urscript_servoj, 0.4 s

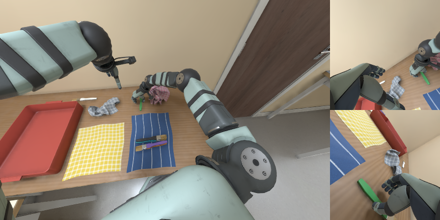R joints 97 13 30 53 -6 -35 -76, 643 -108 31, 5 -1 -100, 39 92 0, 40, tips 13 13 104, 17 66 105, 3 66 105, -10 66 102. L joints 139 -5 58 77 60 -19 -7, 561 -29 316, 0 0 -100, -100 0 0, 81, tips 13 10 103, 18 -89 104, 3 -89 105, -11 -90 102. Torso joints 719. Base. Head -28 55. Camera 119 -35 641, 50 -27 -82, -47 -88 0
servoj([1.6990, 0.2235, 0.5156, 0.9175, -0.1063, -0.6040, -1.3255]) # right
rq_move(129) # right
set_thumb([0.013, 0.013, 0.104]) # right
set_index([0.017, 0.066, 0.105]) # right
set_middle([0.003, 0.066, 0.105]) # right
set_ring([-0.010, 0.066, 0.102]) # right
servoj([2.4231, -0.0817, 1.0063, 1.3430, 1.0431, -0.3242, -0.1183]) # left
rq_move(0) # left
set_thumb([0.013, 0.010, 0.103]) # left
set_index([0.018, -0.089, 0.104]) # left
set_middle([0.003, -0.089, 0.105]) # left
set_ring([-0.011, -0.090, 0.102]) # left
set_torso([0.719])
set_base([0.000, 0.000, 0.0000])
set_head([-0.4893, 0.9606])

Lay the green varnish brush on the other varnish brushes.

servoj([1.6802, 0.2251, 0.5098, 0.9131, -0.1161, -0.5880, -1.3350]) # right
set_head([-0.4880, 0.9605])
